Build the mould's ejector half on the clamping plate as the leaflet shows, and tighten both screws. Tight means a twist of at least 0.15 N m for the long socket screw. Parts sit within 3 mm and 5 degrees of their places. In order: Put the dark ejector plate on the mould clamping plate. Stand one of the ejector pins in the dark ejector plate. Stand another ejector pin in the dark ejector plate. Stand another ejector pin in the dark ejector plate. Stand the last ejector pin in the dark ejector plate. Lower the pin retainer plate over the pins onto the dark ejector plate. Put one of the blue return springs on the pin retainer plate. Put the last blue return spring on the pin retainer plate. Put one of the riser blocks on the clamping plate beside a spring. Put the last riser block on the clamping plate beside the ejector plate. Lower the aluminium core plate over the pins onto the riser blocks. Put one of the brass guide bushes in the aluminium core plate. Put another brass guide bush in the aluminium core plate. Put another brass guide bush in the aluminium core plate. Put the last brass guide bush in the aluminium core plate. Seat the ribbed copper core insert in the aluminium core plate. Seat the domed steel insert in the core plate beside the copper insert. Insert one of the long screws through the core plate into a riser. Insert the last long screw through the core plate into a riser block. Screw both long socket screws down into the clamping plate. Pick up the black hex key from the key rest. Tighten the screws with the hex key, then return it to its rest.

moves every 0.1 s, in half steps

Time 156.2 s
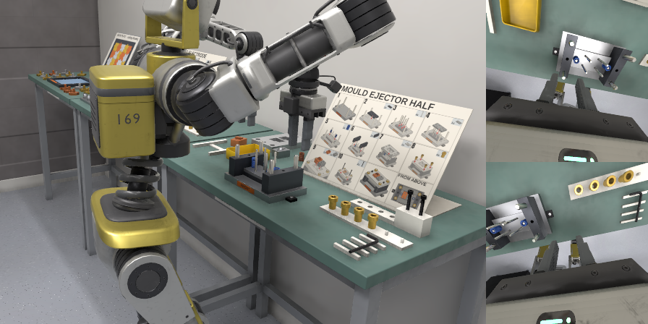C519 R537582525500600500558500419035e550504457 L505582577501600500559500419035e457519630

hold
hold
L500500500 B501500501
B509500510
B522500524
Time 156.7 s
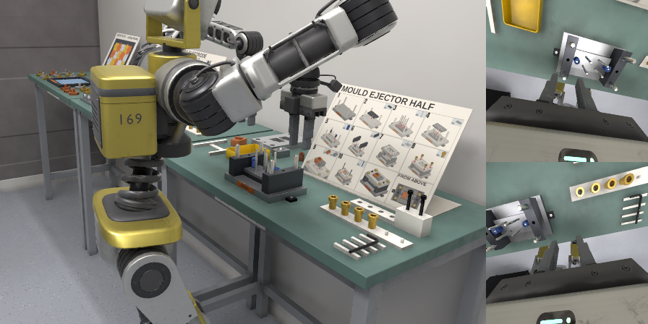C519 R538582527501600500560500420035e552504459 L506582578501600500560500420035e457519631

B531501534
L503502503 B529501531
B516501518
B503500513
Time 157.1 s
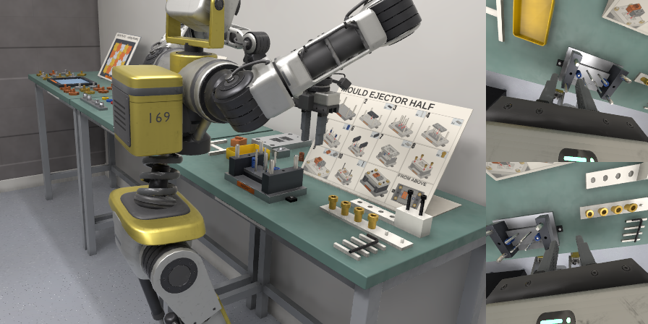C519 R546583538500600500566500425035e565504472 L510582587500600500566500425035e457519636

L497498497500500500500 B498500519
B498500526
B499500521
L500500500
